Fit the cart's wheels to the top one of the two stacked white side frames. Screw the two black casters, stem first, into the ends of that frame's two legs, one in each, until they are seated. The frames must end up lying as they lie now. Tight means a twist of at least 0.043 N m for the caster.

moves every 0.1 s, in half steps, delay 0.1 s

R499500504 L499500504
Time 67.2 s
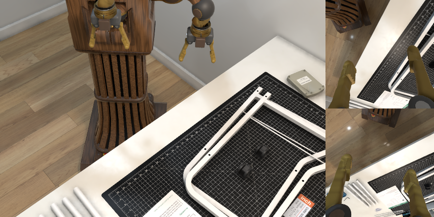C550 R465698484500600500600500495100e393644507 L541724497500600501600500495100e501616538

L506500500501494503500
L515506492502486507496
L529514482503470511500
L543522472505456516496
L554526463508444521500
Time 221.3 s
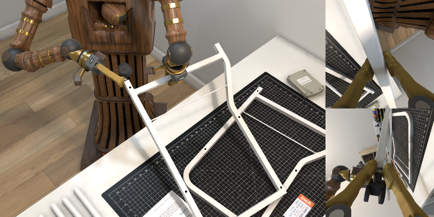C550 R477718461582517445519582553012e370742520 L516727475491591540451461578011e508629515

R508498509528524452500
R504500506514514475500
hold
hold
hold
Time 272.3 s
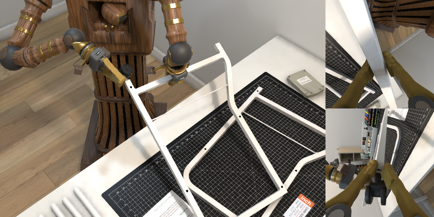C550 R476717461575536444483592536007e371731510 L517728476491591540452461579010e508629515

R506502513534528440500
R508502513534528440500
R509500511534528442500
R507500511524520459500
R506498508513510479506
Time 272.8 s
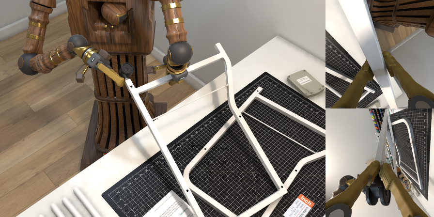C550 R477718462573518435532576557001e380751525 L517728476491591540452461578010e508629515

hold
hold
R503496505498500499496
hold
R503496505500500500496
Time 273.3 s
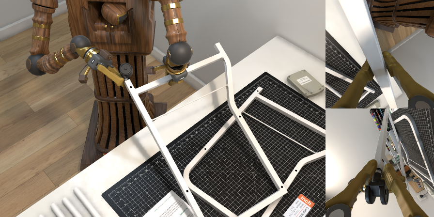C550 R477719462572516432541569559012e384755528 L517728475491591540452461578010e508629515

hold
hold
R499498504 L501496504
hold
hold
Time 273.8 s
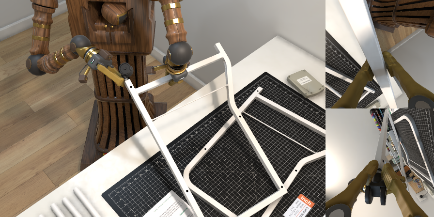C550 R477719462572516432541569559008e384755528 L517728475491591540452461578010e508629515

hold
hold
hold
hold
hold
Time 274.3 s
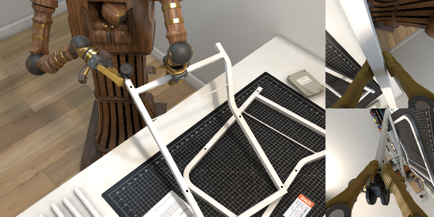C550 R477719462572516432541569559007e384755528 L517728475491591540452461578010e508629515

R501496504500500500519
hold
hold
hold
hold
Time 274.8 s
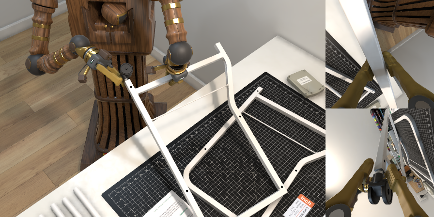C550 R477718462572516432541569559026e384755528 L517728476491591540452461578010e508629515

R506498506496494494500
R510496509491486489500
R508496509491486489500
hold
R501496504499496497500
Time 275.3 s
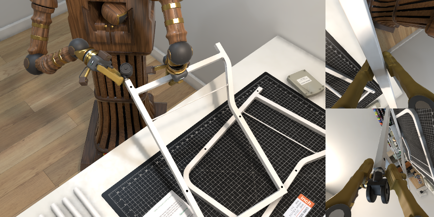C550 R478718462576510436541570559026e381755529 L517728475491591540452461578010e508629515

hold
R501498504
hold
hold
R504496506491494516494
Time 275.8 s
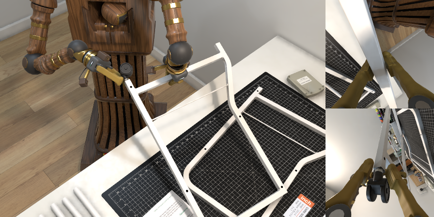C550 R478718462577508437541569559026e380754529 L517728475491591540452461578010e508629515

R507494504486490531482
R505494504486492531500
hold
hold
hold
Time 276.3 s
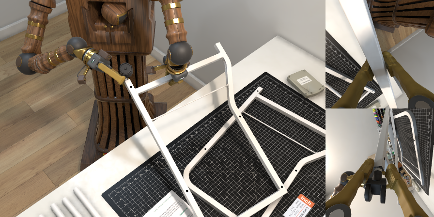C550 R478718462578516439527579556020e377748523 L517728475491591540452461578010e508629515

hold
hold
R503498505
R503498505501500496500
R504500506511508480500
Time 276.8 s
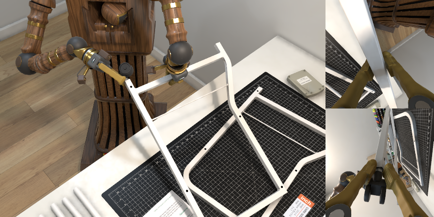C550 R478717462578516439527579555014e377748523 L517728476491591540452461578010e508629515

R504500508523518461500
R504500508532526447500
R506500508534528442500
R504498508534528442500
R504500508532528445510e628548598
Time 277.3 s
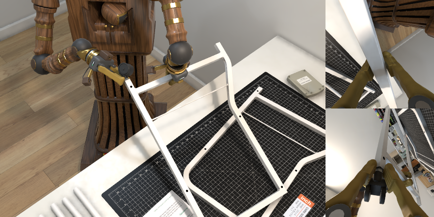C550 R479718462572506431554558561014e389760535 L517727476491591540452461578010e508629515

R503498505523520461506
Re557508533
hold
hold
hold
